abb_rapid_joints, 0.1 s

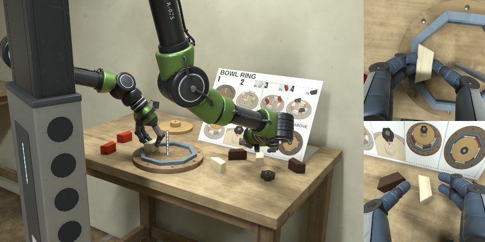R joints 9 6 63 63 -85 2, 552 -110 72, 63 53 -57, 66 -75 3, 47, tips 0 -33 145, 12 31 147, -12 31 147. L joints -6 -35 108 37 -44 90, 305 177 51, 31 16 -94, 37 -93 -4, 21, tips 0 20 145, 12 -18 146, -12 -18 146. Torso joints 807. Base. Camera -431 -1092 600, 54 79 -31, 83 -56 0
T_ROB_R: MoveAbsJ [9.1,6.0,63.0,62.5,-85.0,1.5], vmax, fine, tool0;
T_ROB_R: g_MoveTo 46.8;
T_ROB_R: Set_thumb [0.0,-32.6,145.3];
T_ROB_R: Set_index [11.5,31.3,146.5];
T_ROB_R: Set_middle [-11.5,31.3,146.5];
T_ROB_L: MoveAbsJ [-6.3,-35.3,108.0,36.9,-43.8,89.9], vmax, fine, tool0;
T_ROB_L: g_MoveTo 21.1;
T_ROB_L: Set_thumb [0.0,19.8,144.6];
T_ROB_L: Set_index [11.5,-18.5,145.9];
T_ROB_L: Set_middle [-11.5,-18.5,145.9];
Set_torso [806.9];
Set_base [0.0,0.0,0.0];

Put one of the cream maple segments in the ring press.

T_ROB_R: MoveAbsJ [8.8,6.6,61.7,62.7,-84.4,1.0], vmax, fine, tool0;
T_ROB_R: g_MoveTo 46.7;
T_ROB_R: Set_thumb [0.0,-32.9,145.3];
T_ROB_R: Set_index [11.5,31.2,146.6];
T_ROB_R: Set_middle [-11.5,31.2,146.6];
T_ROB_L: g_MoveTo 6.6;
T_ROB_L: Set_thumb [0.0,12.0,142.5];
T_ROB_L: Set_index [11.5,-11.5,144.0];
T_ROB_L: Set_middle [-11.5,-11.4,144.0];
Set_base [0.2,-0.1,0.0];
